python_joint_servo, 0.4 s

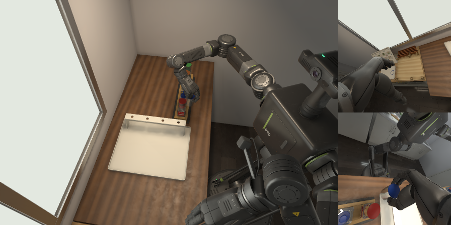R joints 61 88 -59 102 125 -102 -103, 275 -414 238, 0 0 -100, -53 85 0, 37, tips 15 20 124, 24 72 126, 6 72 125, -10 43 56, -22 42 51. L joints 109 38 -53 86 73 -114 40, 478 234 560, 0 0 -100, -100 0 0, 96, tips 15 12 123, 21 -106 124, 4 -106 125, -13 -107 122, -28 -104 102. Torso joints 349. Base. Camera 618 339 1154, -17 -59 -79, -96 28 0
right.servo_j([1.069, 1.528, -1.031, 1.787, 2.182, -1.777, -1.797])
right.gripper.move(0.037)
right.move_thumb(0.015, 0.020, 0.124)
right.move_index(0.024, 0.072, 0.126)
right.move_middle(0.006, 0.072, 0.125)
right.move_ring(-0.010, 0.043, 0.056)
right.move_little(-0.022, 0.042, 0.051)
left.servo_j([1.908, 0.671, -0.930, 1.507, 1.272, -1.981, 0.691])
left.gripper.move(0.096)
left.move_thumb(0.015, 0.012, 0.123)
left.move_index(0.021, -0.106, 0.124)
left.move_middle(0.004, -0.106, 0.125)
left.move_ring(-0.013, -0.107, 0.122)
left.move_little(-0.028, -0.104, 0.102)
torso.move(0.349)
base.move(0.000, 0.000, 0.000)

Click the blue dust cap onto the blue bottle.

right.servo_j([0.995, 1.661, -1.072, 1.550, 2.221, -1.722, -1.918])
right.gripper.move(0.022)
right.move_thumb(0.017, 0.038, 0.120)
right.move_index(0.023, 0.062, 0.124)
right.move_middle(0.006, 0.064, 0.123)
right.move_ring(-0.010, 0.043, 0.055)
right.move_little(-0.021, 0.041, 0.052)
